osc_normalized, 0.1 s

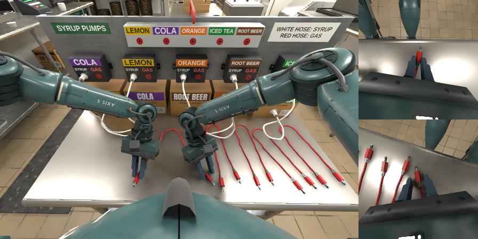R 334 -97 22, -46 -29 -84, -53 85 0, 30. L 319 135 49, -55 15 -82, 25 97 0, 14. Base. Head 0 46. Camera 110 0 520, 70 0 -72, 0 -100 0

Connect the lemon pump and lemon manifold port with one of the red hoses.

[0.006, -0.005, -0.007, 0.000, 0.000, 0.000, 0.45, -0.001, 0.000, 0.002, 0.000, 0.000, 0.000, 1.00, 0.000, 0.000, 0.000, 0.000, 0.000]
